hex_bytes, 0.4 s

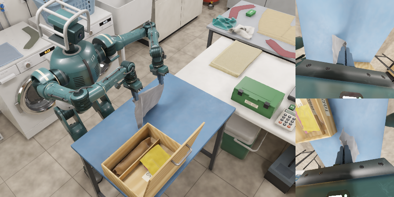R -104 1044 1023, 14 98 -12, -72 18 66, 2. L 45 1076 1186, 14 98 -13, 74 -19 -65, 2. Base. Camera 2084, -3 72 70, 100 4 0

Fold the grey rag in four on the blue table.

7225AE7689217E8803FD38C8A5C7676E2810804FFF800800800
